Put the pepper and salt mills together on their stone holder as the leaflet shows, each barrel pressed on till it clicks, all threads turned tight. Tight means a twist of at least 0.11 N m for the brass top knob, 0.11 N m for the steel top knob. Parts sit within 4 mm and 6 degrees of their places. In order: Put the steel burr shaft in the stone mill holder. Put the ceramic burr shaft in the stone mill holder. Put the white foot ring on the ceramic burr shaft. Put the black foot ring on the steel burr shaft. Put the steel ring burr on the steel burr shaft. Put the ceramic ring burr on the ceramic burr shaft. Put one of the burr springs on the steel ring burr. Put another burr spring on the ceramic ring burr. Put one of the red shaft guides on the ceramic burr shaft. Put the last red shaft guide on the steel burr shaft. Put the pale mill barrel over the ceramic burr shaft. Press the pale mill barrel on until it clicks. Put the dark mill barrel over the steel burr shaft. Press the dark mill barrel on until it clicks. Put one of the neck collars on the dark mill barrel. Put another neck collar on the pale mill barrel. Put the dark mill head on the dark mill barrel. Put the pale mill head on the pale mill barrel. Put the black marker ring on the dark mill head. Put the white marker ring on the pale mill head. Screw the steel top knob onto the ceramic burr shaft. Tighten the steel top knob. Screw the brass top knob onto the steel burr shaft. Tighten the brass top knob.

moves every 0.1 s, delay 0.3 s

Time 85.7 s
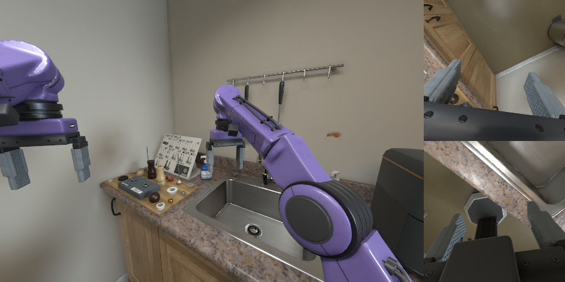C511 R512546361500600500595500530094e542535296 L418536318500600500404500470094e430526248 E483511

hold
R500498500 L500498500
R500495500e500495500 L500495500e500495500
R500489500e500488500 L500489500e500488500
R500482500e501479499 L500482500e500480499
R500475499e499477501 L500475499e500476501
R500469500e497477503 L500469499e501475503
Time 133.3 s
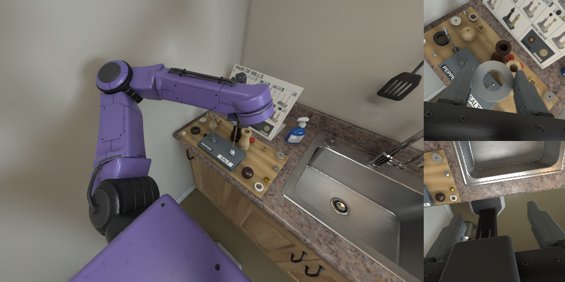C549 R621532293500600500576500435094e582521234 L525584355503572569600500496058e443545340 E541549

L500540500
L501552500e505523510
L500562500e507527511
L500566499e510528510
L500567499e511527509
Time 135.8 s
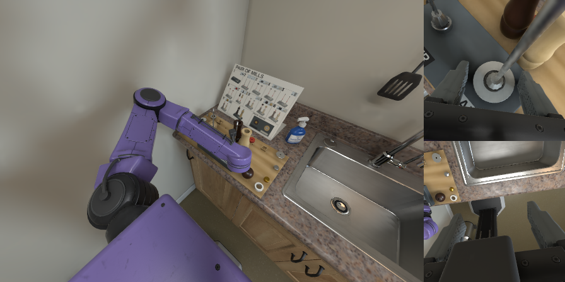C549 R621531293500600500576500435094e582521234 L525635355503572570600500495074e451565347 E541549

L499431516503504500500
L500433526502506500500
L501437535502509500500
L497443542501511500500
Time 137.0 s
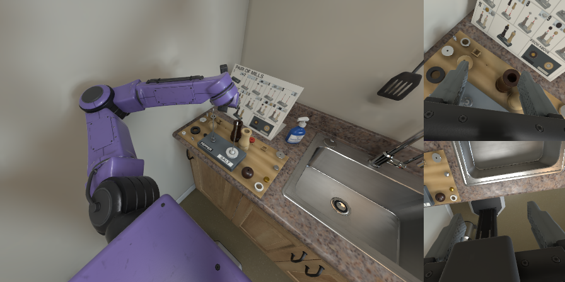C549 R621531293500600500576500435094e582521234 L514587384521570569596500471074e418563334 E541549

L454541527502511500500
L461551520502510499500
L467559514501508499500e478522470
L471564508500505500500
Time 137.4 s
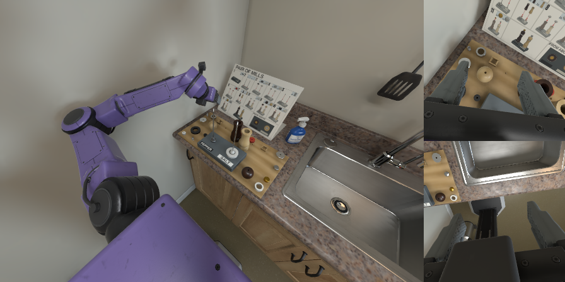C549 R621531293500600500576500435094e582521234 L496594397529570566592500460074e405576324 E541549

L473568505498502501500
L476566502497500502500
L479561501497498502500
L484547500497498502500
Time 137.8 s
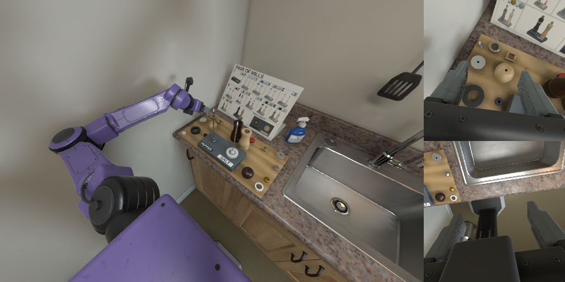C549 R621532293500600500576500435094e582521234 L485614402535569564588500452074e399583315 E541549

L491528500
L496512499
hold
L500500499
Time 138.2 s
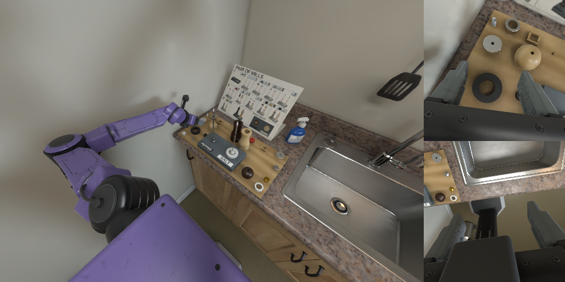C549 R621532293500600500576500435094e582521233 L478633402532572562588500453074e397584313 E541549

hold
hold
hold
L501499500
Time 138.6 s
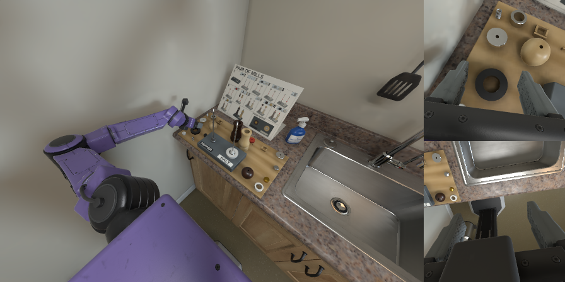C549 R621532293500600500576500435094e582521234 L477634402532572561589500454074e397584313 E541549

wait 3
L500509500
L500518500
L500524500
L501524500
L501520500
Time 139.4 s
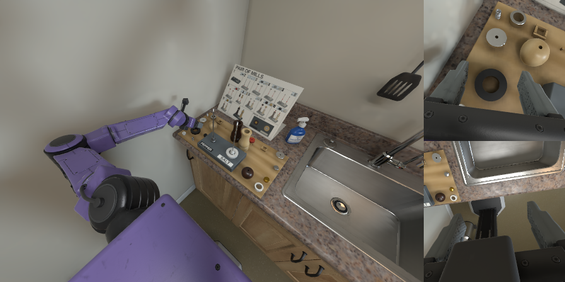C549 R621532293500600500576500435094e582521234 L478635402532572561589500454074e398584314 E541549

L500515499
L500509499
hold
L500501500
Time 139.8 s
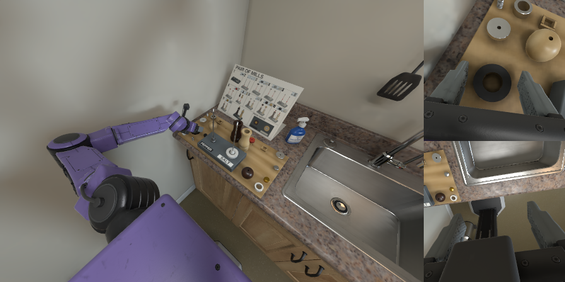C549 R621532293500600500576500435094e582521233 L478643402532572561589500454074e399584315 E541549

hold
hold
L500500500500500500460
L500500500500500500460
L500500500500500500460
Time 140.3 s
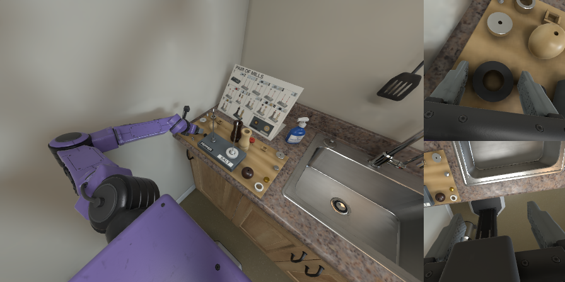C549 R621532293500600500576500435094e582521234 L478645402532572561589500454074e399584315 E541549

L500500500500500500490
L500491499500500500490
L500476498500500500490
L500458497
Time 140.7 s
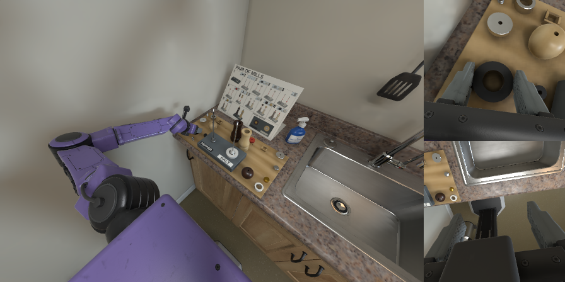C549 R621532293500600500576500435094e582521234 L478645402532572561589500454058e399584315 E541549

L501444495
L503436492500499500500
L507433489
L511434486500498500500
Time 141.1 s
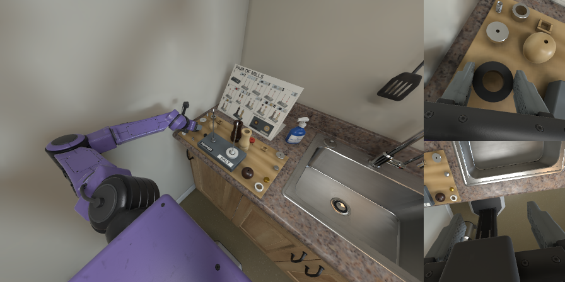C549 R621532293500600500576500435094e582521233 L478634401532572561589500454058e397584313 E541549

L515436484500498500500
L518437481500498500500
L520439477
L523440474
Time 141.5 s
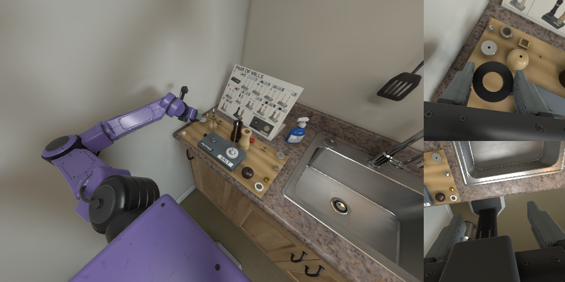C549 R621532293500600500576500435094e582521234 L481612397531572562589500455058e397584313 E541549

L524443470
L529448467500501500500
L535455465500502500500
L538471466
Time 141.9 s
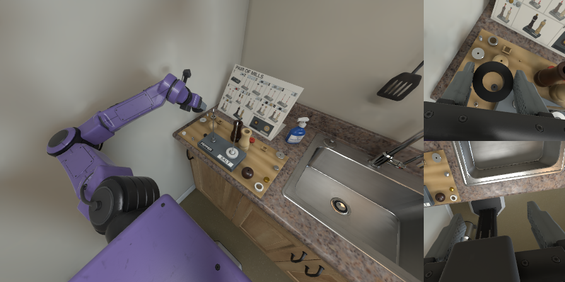C549 R621532293500600500576500435094e582521234 L488592389530572562590500456058e400580318 E541549

L537492470500502500500
L529505479
L517508488
L507505495
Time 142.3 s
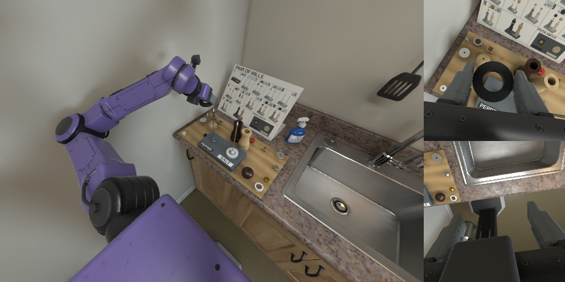C549 R621532293500600500576500435094e582521234 L499581378531572562589500455058e406572326 E541549

hold
hold
hold
hold
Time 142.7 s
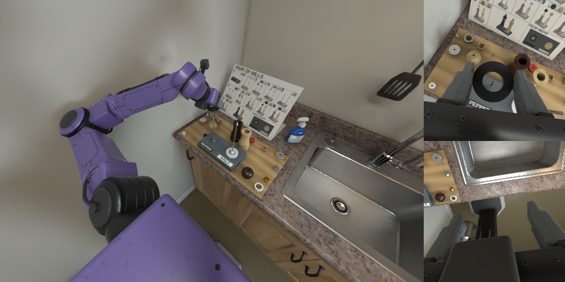C549 R621532293500600500576500435094e582521234 L504583375532572562589500454058e408571327 E541549

hold
L500510500
L500521501
L501539501
L501552501
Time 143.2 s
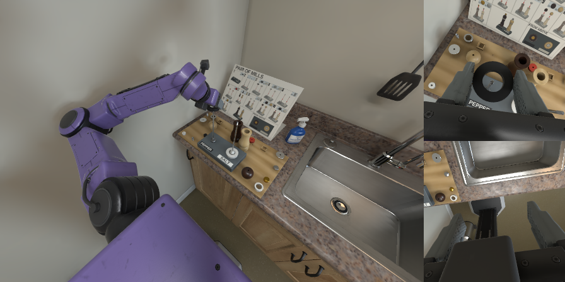C549 R621532293500600500576500435094e582521234 L504583375532572562589500454058e408571327 E541549

L500562500
L500566499
L499567499
L500566498
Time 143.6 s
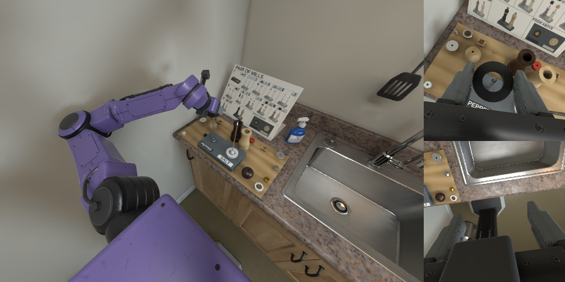C549 R621532293500600500576500435094e582521234 L504596376532572562589500454058e406575325 E541549

L500562499
L500556499
L500543499
L500531499
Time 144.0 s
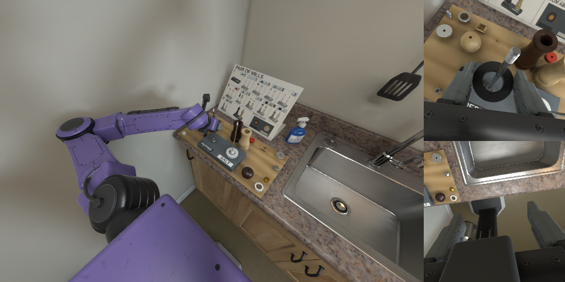C549 R621532293500600500576500435094e582521234 L504618376532572562589500454058e405577324 E541549

L500521499
L500516499
L499511500
hold
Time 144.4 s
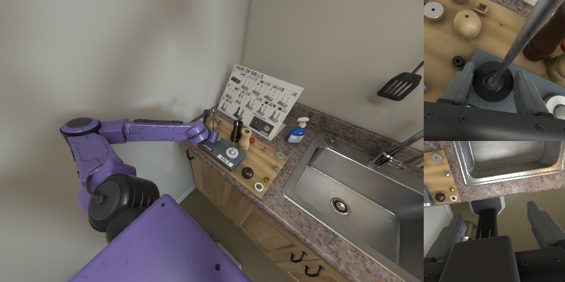C549 R621532293500600500576500435094e582521233 L504633375532572562589500454058e406577325 E541549

L500501500
hold
hold
L500500500500500500516
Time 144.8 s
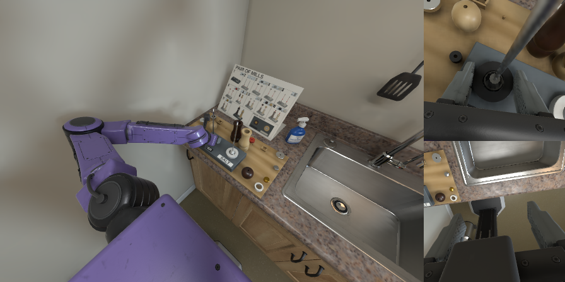C549 R621532293500600500576500435094e582521234 L504636376532572562589500454058e406577326 E541549

hold
hold
hold
L500491500
L499474500501500499500
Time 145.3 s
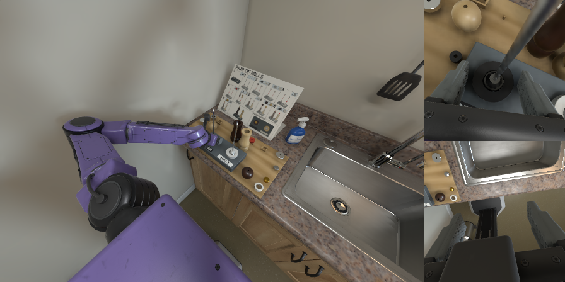C549 R621532293500600500576500435094e582521234 L504636375532572562589500454074e406577326 E541549

L498456501
L498442502501500499500
L499434506
L501432510
L504435517499502501500
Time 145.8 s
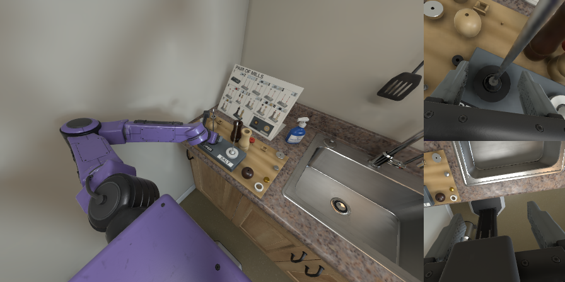C549 R621532293500600500576500435094e582521233 L503627376532571562589500454074e404578323 E541549

L507439526498503502500
L506450538497507502471
L501467550497511502500
L495488557498514501500
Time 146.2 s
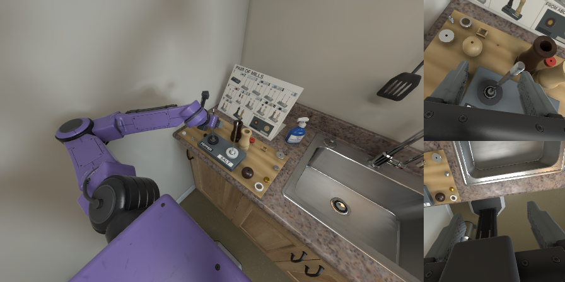C549 R621532293500600500576500435094e582521234 L504606380533571562588500453074e406575325 E541549

L490508560500514500500
L489526559502511498500
L490539556503507497500
L494547551504503497500
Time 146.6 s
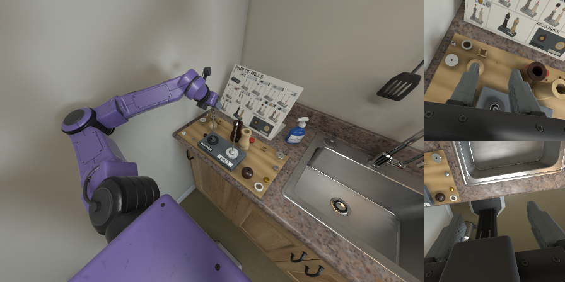C549 R621532293500600500576500435094e582521234 L504595395538574555582500443045e409571329 E541549

L497553546504500497500e514502512
L501557542503500498500e519502516
L504560539502501499500e526503519
L508558536500503500500e532503521
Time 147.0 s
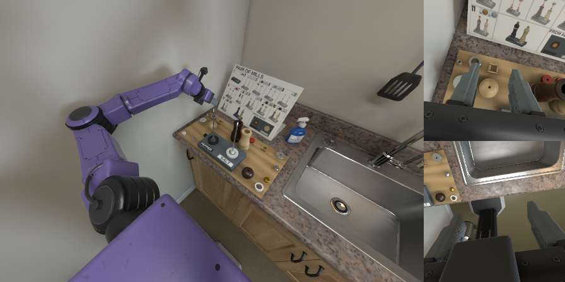C549 R621532293500600500576500435094e582521234 L502607413545572553577499436045e413571332 E541549

L509554532499504502500
L508542524499504502500
L505526514
L502512505
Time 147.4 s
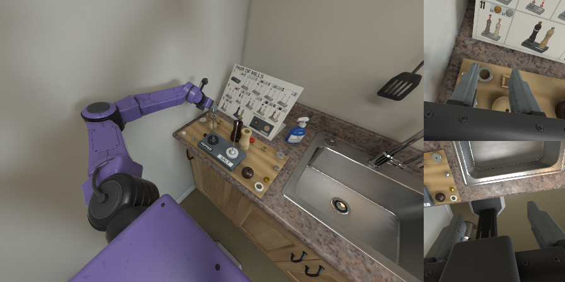C549 R621531293500600500576500435094e582521234 L503625427547571553576499435045e422571338 E541549

hold
hold
hold
hold
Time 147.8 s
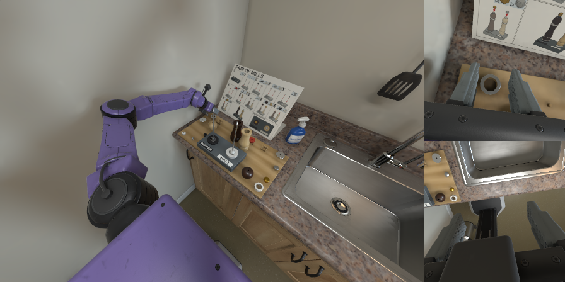C549 R621531293500600500576500435094e582521234 L505633431547572551574500432045e427572341 E541549

hold
hold
L500501499
hold
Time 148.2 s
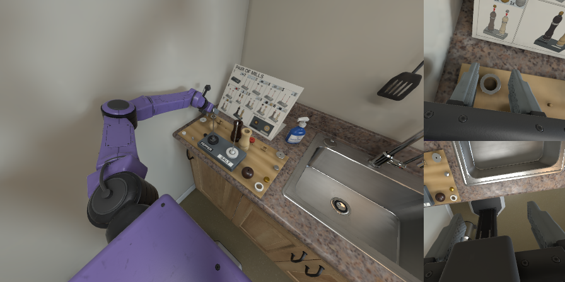C549 R621531293500600500576500435094e582521234 L505634431547572551574500433045e427572341 E541549

hold
L500500500
hold
hold
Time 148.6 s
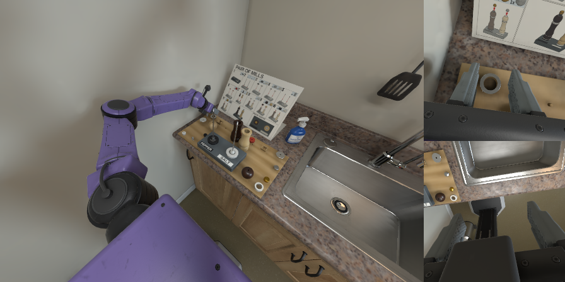C549 R621531293500600500576500435094e582521234 L505634431547572551574500433045e427572341 E541549

L500509500
L500518501
L500524501
L500524501
L501520500
L500515500
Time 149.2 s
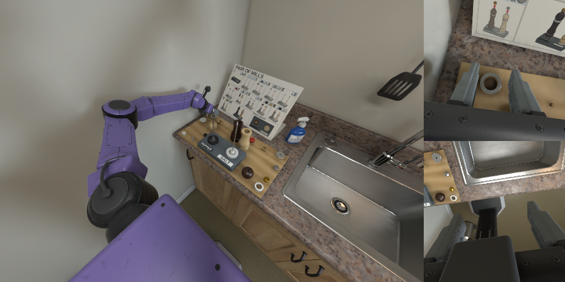C549 R621531293500600500576500435094e582521234 L505637432547572551574500433045e429574341 E541549

L500508500
hold
hold
hold
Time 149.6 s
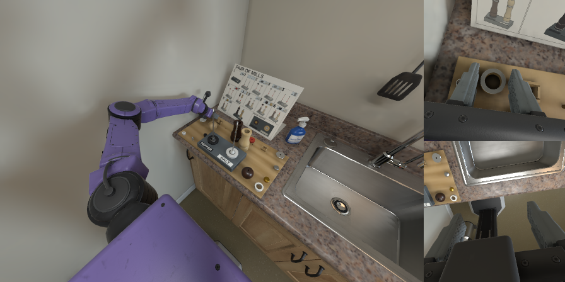C549 R621531293500600500576500435094e582521234 L505644432547572551574500433045e430575342 E541549

hold
hold
hold
L500499499
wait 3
L500499500500500500460
L500499500500500500460
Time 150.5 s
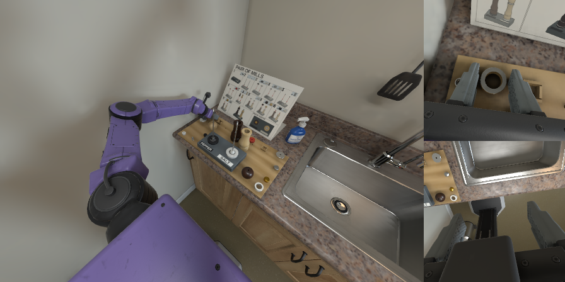C549 R621531293500600500576500435094e582521234 L505644432547572551574500433045e430575342 E541549

L500499500500500500490
L500500500500500500490
L499492498500500500490
L498478495
L496461490500499500500
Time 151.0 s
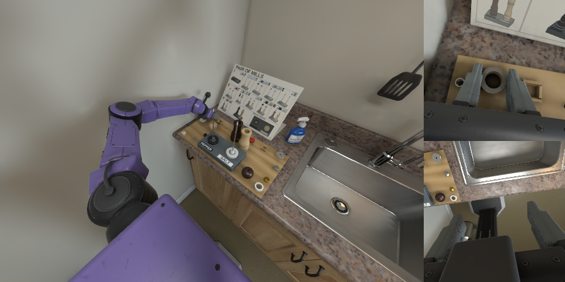C549 R621531293500600500576500435094e582521234 L505644432547572551574500433036e430575342 E541549

L494448484
L494442478
L496440473
L498442469
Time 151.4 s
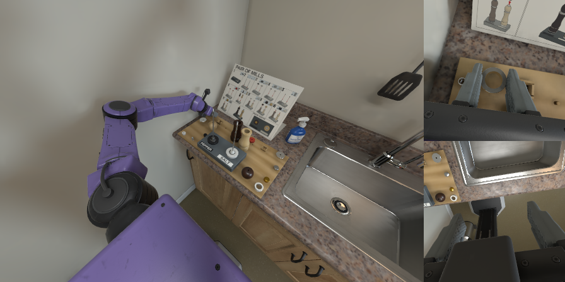C549 R621531293500600500576500435094e582521234 L504634429546572552574500433036e425572339 E541549

L500444465500501500500
L501447461
L501449457
L500451455
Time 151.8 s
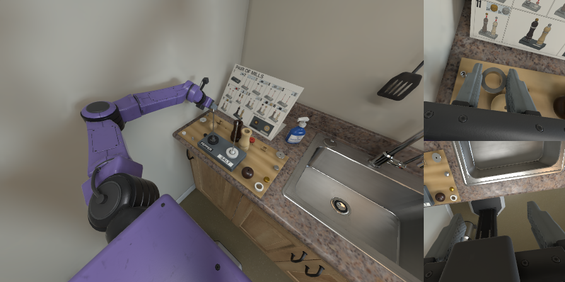C549 R621531293500600500576500435094e582521234 L503615420546572552574500433036e416570334 E541549

L500452453499500500500
L500454452499499500500
L500456451
L501459449
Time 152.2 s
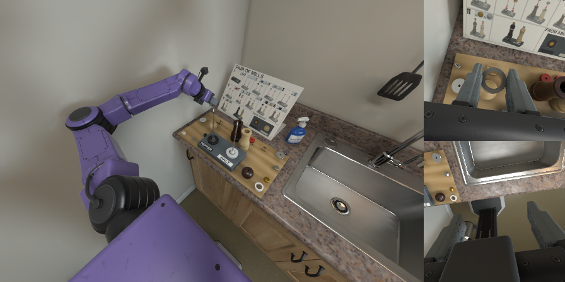C549 R621531293500600500576500435094e582521234 L503599406547571552574500433036e409572329 E541549

L502462446
L503473446
L503489450500501500500
L503501462
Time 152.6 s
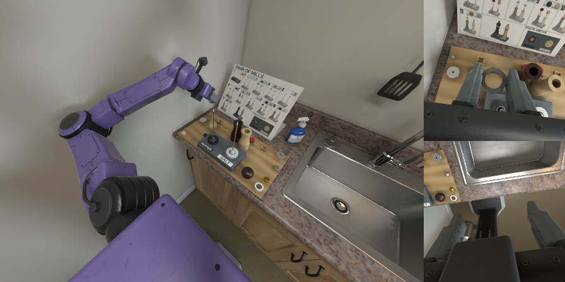C549 R621531293500600500576500435094e582521234 L503585389546572552575500434036e406573326 E541549

L502505477
L501504490499501500500
hold
hold
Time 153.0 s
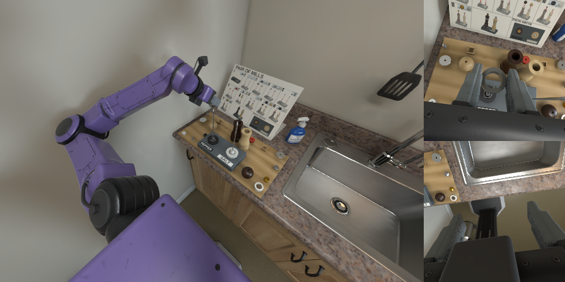C549 R621531293500600500576500435094e582521234 L504582376547571552574500433036e404575324 E541549

hold
L500509500
L500520500
L500537500
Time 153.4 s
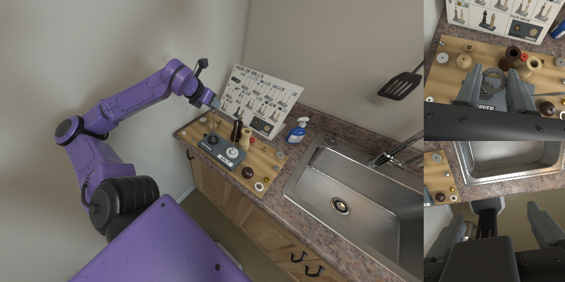C549 R621531293500600500576500435094e582521234 L504583375547572551574499433036e404575323 E541549

L500550500e491509488
L500559500
L500563499
L500564499
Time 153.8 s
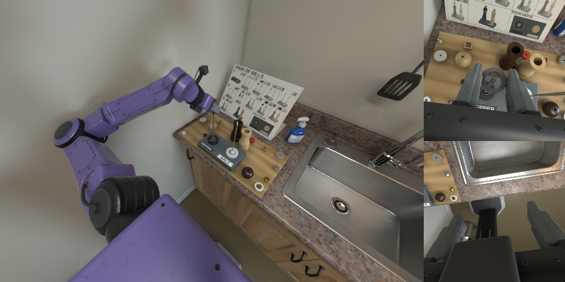C549 R621531293500600500576500435094e582521234 L504593375547572551574500433036e402578321 E541549

L500563499
L500559499
L499552499
L499539499
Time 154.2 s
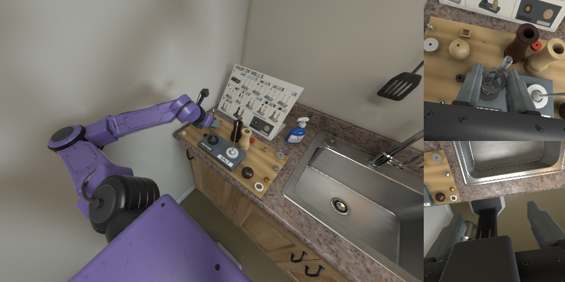C549 R621532293500600500576500435094e582521234 L504614375547572551574500433036e400580318 E541549

L499527499
L500519499
L500515499
L500510499
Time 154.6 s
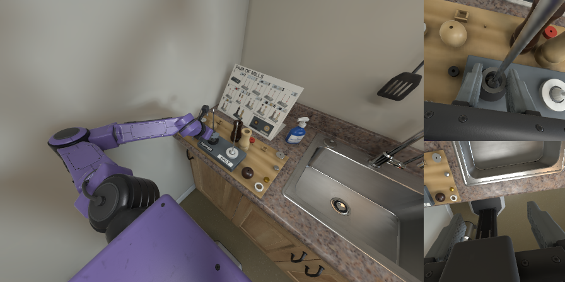C549 R621532293500600500576500435094e582521234 L504629375547572551574499433036e400581318 E541549

L500505500
hold
hold
hold
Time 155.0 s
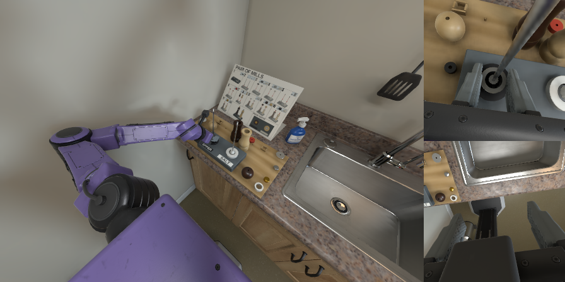C549 R621532293500600500576500435094e582521234 L504633375547572551574500433036e400581318 E541549

L500500500500500500515
hold
hold
hold
L500490501501500500500
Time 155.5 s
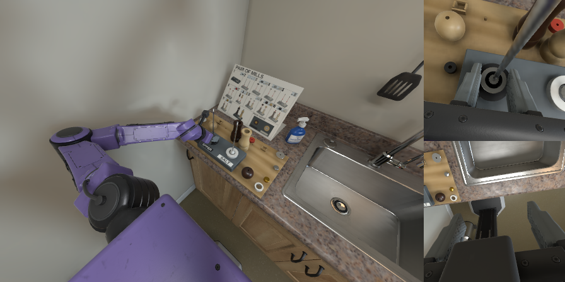C549 R621532293500600500576500435094e582521234 L504633375547572551574500433051e400581318 E541549

L499474502502501499500
L500455505502501498503
L502440508502501498500
L508434510
L515432511500500501500
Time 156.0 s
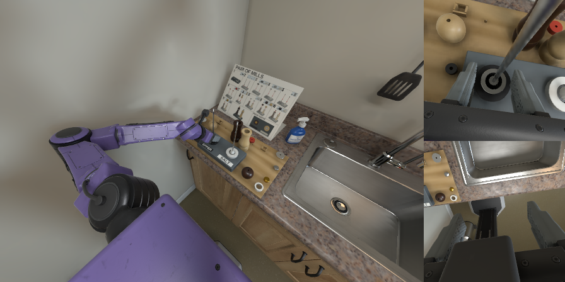C549 R621532293500600500576500435094e582521234 L504628375548571552574500432051e399581317 E541549

L523435511498499502500
L532439510496498504500
L541446504496497504500
L549454494496496503500
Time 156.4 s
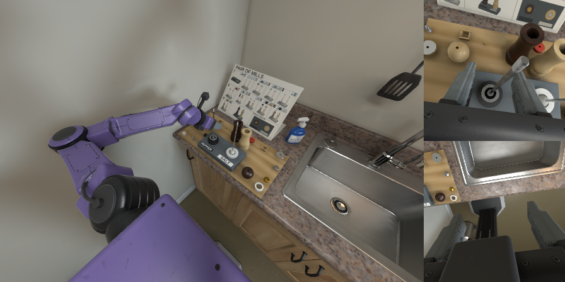C549 R621531293500600500576500435094e582521234 L507607379549570552573500432054e403578322 E541549

L554465482498496502500
L557477471499495500500e551466526
L555490462501494499500
L551504456502492499500
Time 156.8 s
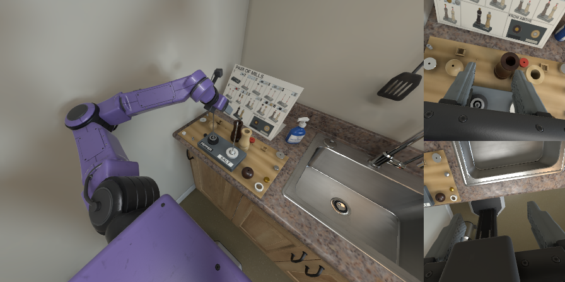C549 R621532293500600500576500435094e582521234 L520590379544574550576500435054e418564334 E541549

L544516452502490499500
L536527449501488499500
L528535448501487499500
L521541448501487499500
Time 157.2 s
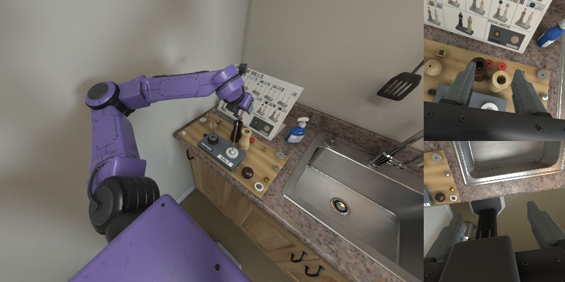C549 R621532293500600500576500435094e582521234 L538587368540574554580500440054e435555341 E541549

L516545449501486499500
L512547449500486499500
L510548450500486500500
L508549450500487500500
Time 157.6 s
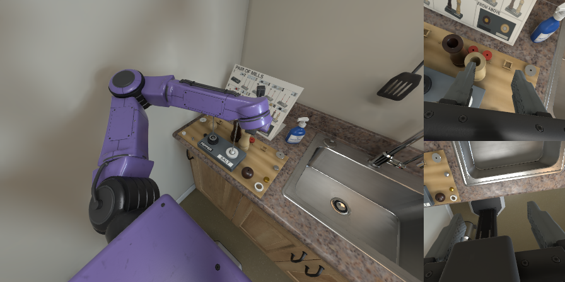C549 R621532293500600500576500435094e582521234 L547598351532573560588500453054e452550343 E541549

L507550450500488500500
L505551450500490500500
L503548452500492500500
L501545456501494500500
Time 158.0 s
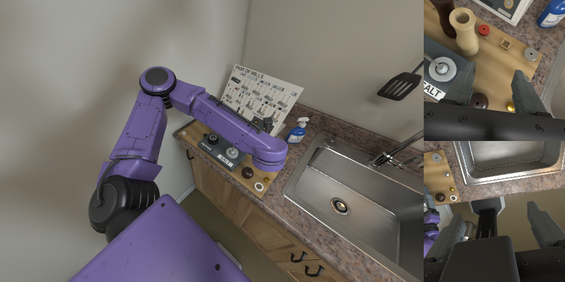C549 R621532293500600500576500435094e582521234 L551614334522573565595500468054e474550342 E541549

L500534466501495499500
L500521480
hold
hold
